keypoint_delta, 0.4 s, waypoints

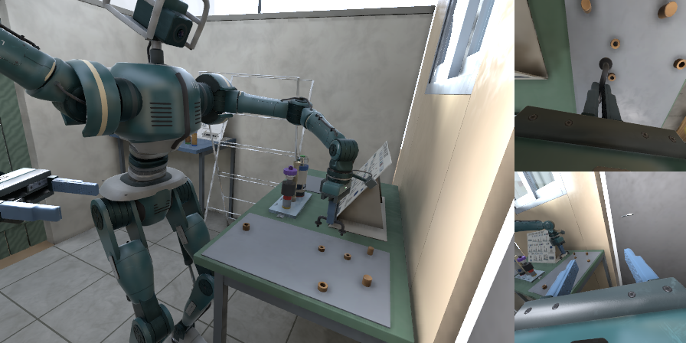R -278 192 378, 100 4 -2, -2 0 -100, 80. L 246 363 696, -1 100 -2, -60 -2 -80, 7. Base. Camera 458, 2 31 95, 100 -7 0

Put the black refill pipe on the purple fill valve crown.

R500500500 L480457561499501512500500491 B500500500
